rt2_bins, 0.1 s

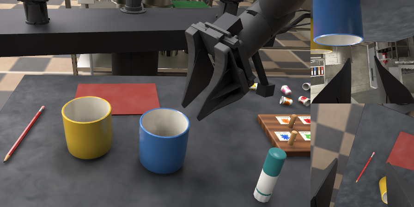R 306 -328 244, -1 -1 -100, -8 100 -1, 75. L 608 -2 129, 27 -79 -55, 95 32 0, 36. Camera 956 -154 374, -81 20 -54, 21 98 5

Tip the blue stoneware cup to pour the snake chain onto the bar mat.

0 128 128 128 128 128 128 0 128 128 129 127 128 128 133
